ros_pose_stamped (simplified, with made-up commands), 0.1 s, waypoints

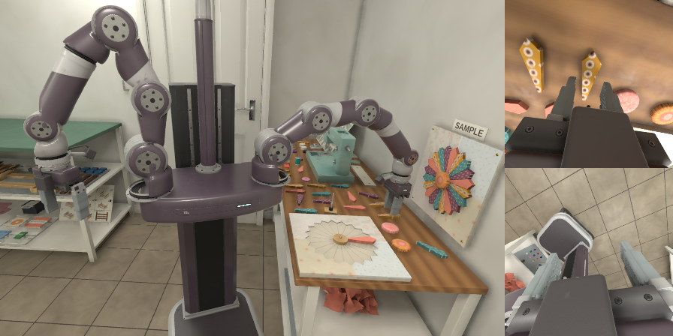R 92 -392 197, 0 0 -100, -56 -83 0, 94. L 108 696 44, 0 0 -100, 97 -26 0, 40. Base. Camera 801 -123 576, -88 29 -38, 30 95 3
right_pose: {position: {x: 0.0922, y: -0.3922, z: 0.1967}, orientation: {x: 0.957, y: -0.292, z: 0.003, w: 0.001}}
right_gripper: {position: 0.0940}
left_pose: {position: {x: 0.1076, y: 0.6959, z: 0.0438}, orientation: {x: -0.794, y: -0.608, z: 0.003, w: 0.000}}
left_gripper: {position: 0.0398}
base: {forward: 0.0000, left: 0.0000, turn_left: 0.000}

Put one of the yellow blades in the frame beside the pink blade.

right_pose: {position: {x: 0.0931, y: -0.3925, z: 0.1964}, orientation: {x: 0.957, y: -0.292, z: 0.003, w: 0.001}}
left_pose: {position: {x: 0.1062, y: 0.6954, z: 0.0221}, orientation: {x: -0.796, y: -0.606, z: 0.005, w: -0.003}}
base: {forward: 0.0001, left: 0.0003, turn_left: -0.001}
